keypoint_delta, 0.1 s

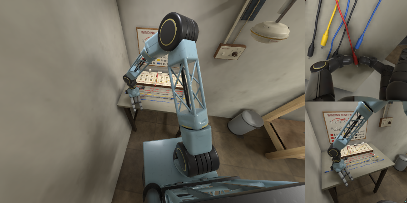R -164 785 584, 1 100 -3, 30 -3 -95, 14, tips 0 -20 156, 30 125 157, 0 18 159, -30 124 157. Base. Camera 786, 0 81 59, 100 0 0

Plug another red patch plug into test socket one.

R501507500501501501503499492t500499503i500500500m500500501r500500500 B500500500
